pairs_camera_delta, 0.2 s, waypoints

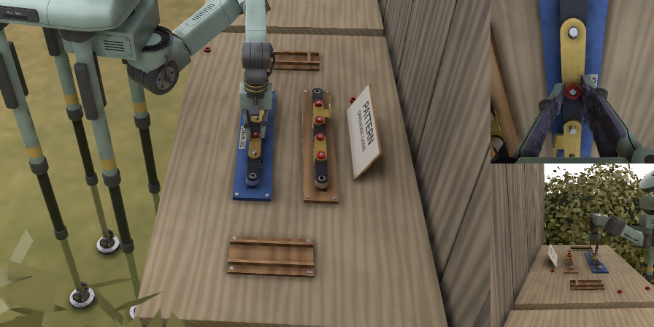R 29 -90 1645, 1 73 68, -100 -3 5, 24. Base. Camera 1125, -1 -73 -68

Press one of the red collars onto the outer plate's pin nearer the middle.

position x=+0 y=+0 z=+0 rotation rx=+0.0 ry=+0.1 rz=+0.0 grip=+11 | base forward=+0 left=+0 turn_left=+0.0
